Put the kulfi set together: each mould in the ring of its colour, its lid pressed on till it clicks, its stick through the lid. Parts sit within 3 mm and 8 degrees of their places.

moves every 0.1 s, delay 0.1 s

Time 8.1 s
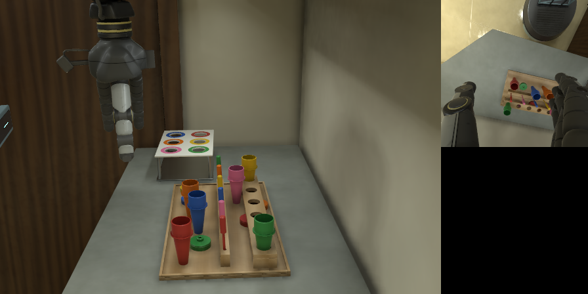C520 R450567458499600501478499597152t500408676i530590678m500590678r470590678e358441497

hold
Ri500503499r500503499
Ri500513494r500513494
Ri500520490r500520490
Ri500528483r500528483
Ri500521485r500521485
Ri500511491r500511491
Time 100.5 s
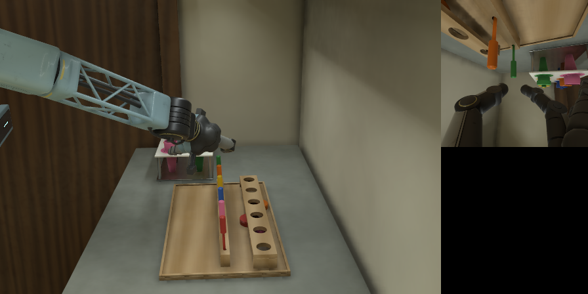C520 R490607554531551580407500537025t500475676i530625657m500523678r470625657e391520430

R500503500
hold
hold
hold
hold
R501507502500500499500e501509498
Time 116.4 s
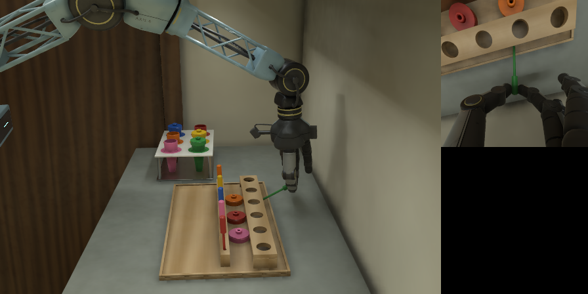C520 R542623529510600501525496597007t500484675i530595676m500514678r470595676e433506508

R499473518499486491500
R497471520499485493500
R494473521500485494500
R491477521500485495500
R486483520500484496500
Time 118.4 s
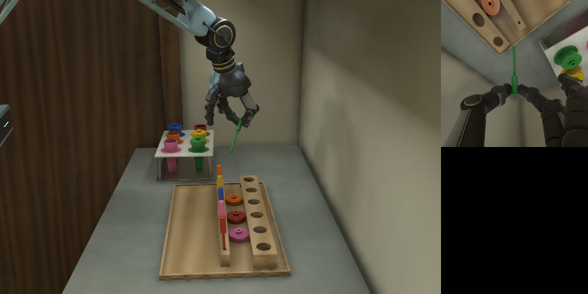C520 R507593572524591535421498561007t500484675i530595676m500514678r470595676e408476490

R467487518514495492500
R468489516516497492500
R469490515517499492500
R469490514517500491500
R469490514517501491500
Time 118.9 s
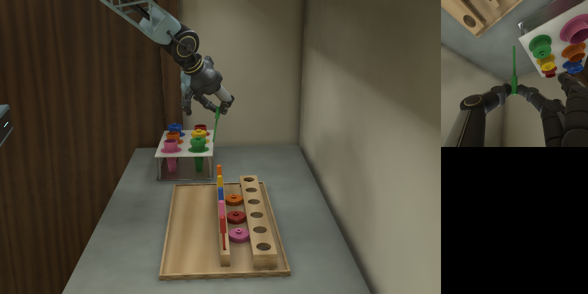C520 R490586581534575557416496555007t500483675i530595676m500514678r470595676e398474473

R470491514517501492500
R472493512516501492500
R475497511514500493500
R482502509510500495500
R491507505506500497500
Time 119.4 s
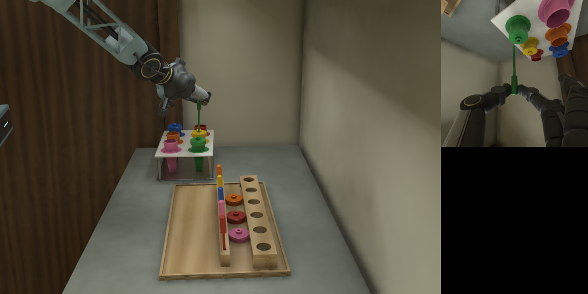C520 R476582588544553573417494555007t500483675i530595676m500514678r470595676e392480459

R497507502503500499500
R498505500502500500500
hold
hold
hold
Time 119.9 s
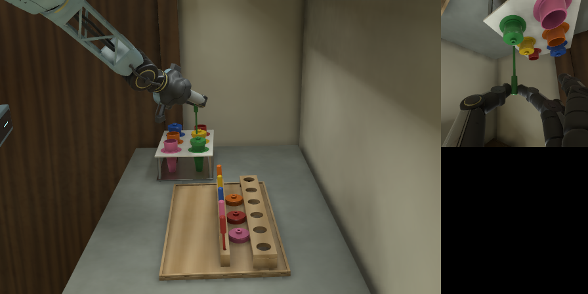C520 R475584589545549575417493555007t500483675i530595676m500514678r470595676e394485455

R502502502
R503504503
R503505503
R501505501
R500505500
R500506500
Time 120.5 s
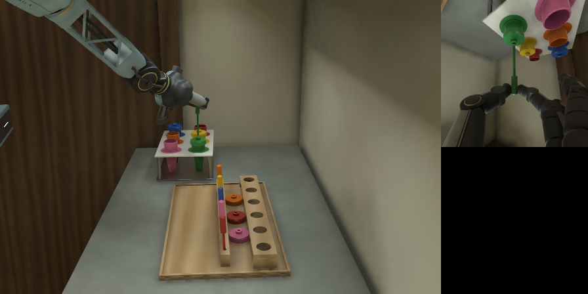C520 R476586590545549575417492555007t500483675i530595676m500514678r470595676e396486456

R500506500
R500505500
R500503500
hold
hold
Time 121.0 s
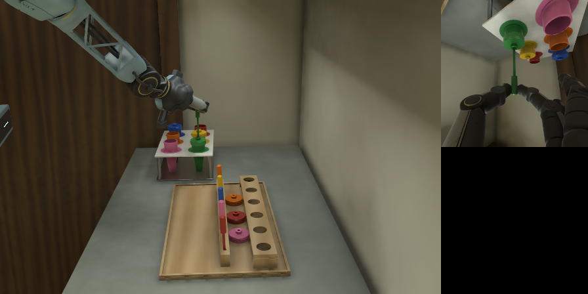C520 R476588590545549575417492555007t500483675i530595676m500514678r470595676e397487457

hold
R500504500
R499510500
R499519500
R500526500
R500528500
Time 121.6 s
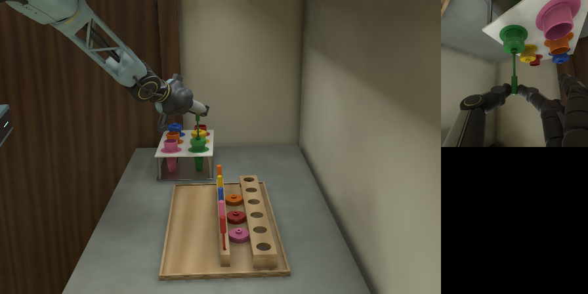C520 R476592590545549575417493555007t500483675i530595676m500514678r470595676e399489457

R500526500e513517500
R499519500
R500512500t500505498m500491496
R500506500t500502500m500497499
R499504500t500499500m500501500
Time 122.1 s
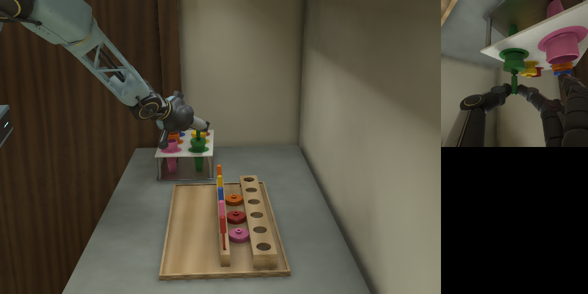C520 R476604590545549575417493555007t500483675i530595676m500514678r470595676e405497457

hold
R500501500t500499500
Rt500499500m500501500
Rt500497500m500503500
Rt500494500i500510495m500506500r500510495
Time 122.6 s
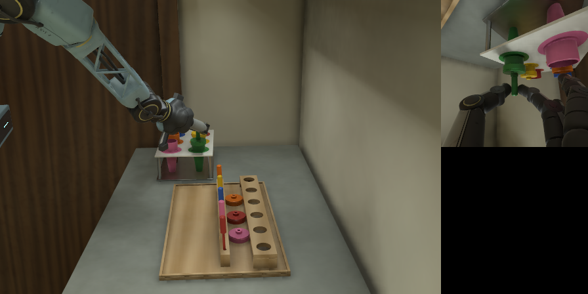C520 R475605590545549575417493555011t500482676i530595676m500516678r470595676e405497458

Rt500495500i500519489r500517491
Rt500498500i500520488m500503500r500517490
Ri500518488r500516489
Ri500511492r500513490
Ri500508494r500510492
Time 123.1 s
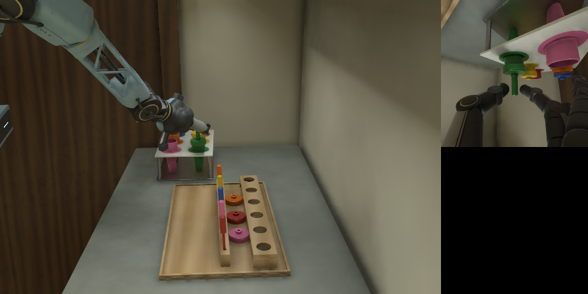C520 R475605590545549575417492555021t500477676i530616664m500521678r470614666e405497458

R500495500r500506495
R500488500i500503497
R501480498498500501500i500501499
R504474495497500502500r500501499
R509476491494501504500
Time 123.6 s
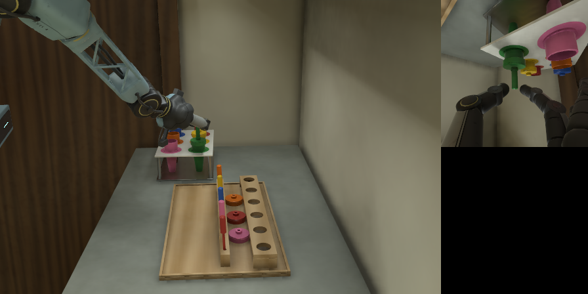C520 R476601589545550574417492555021t500477676i530624657m500521678r470624657e403493458

R514485487490502507500t500499500
R517493484488503509500t500496500m500504499
R519497483487503510500t500492500m500507499
R520499481486503510500t500490500m500510500
R520500481486503510500t500488500m500511500
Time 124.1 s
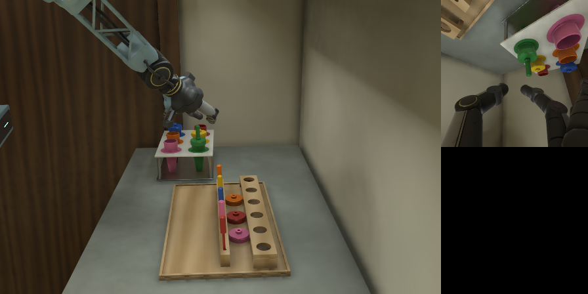C520 R482594583540566563420492559027t500474676i530625657m500524678r470625657e397478467

R519500482486504511500t500488500m500512500
R519500481486504511500t500490500m500510500
R519501480487506511500e506485538
R518504479489508511500e507488536
R515505478490510510500t500498500e507491532
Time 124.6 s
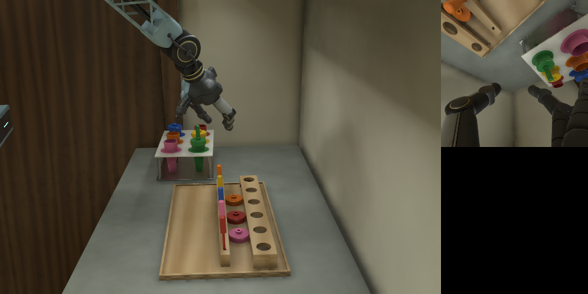C520 R492595572529585543425492566057t500459676i530625657m500539678r470625657e398469483

R513506477492512509500e507495527
R511507478494514508500
R509508478495515508500
R508509479496516507500
R508509479497516506500
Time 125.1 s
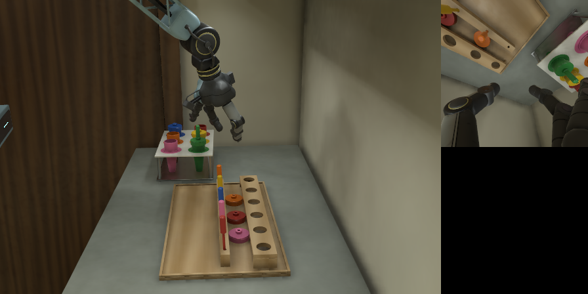C520 R499598561522594527442490581059t500458676i530625657m500540678r470625657e401467495

R506510479498515506500
R507510478498515506500
R507511479499515506500
R507511479499516506500
R505516478500515507500
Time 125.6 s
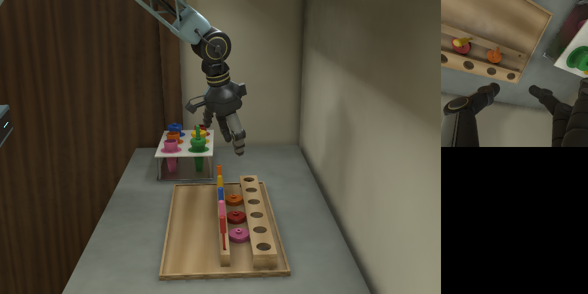C520 R503603550518597519468488594059t500458676i530625657m500540678r470625657e404468500

R504522477500515507500
R501532479500512506500
R497539482499509505500
R495535488499505504500
R496523493500503502500
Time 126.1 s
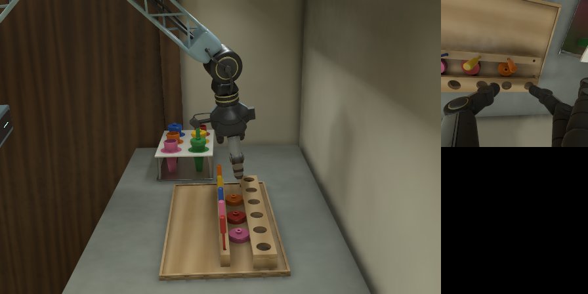C520 R504617539510598515492486599059t500458676i530625657m500540678r470625657e411476499

R498512497500501501500
R499505498
R500502500
hold
hold
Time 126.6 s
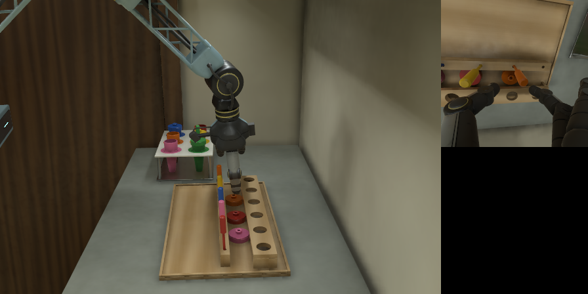C520 R503624537508599514495486599059t500458676i530625657m500540678r470625657e414479499

hold
R500505499
R501511498
R502518498500501500500
R502521499
R500519502
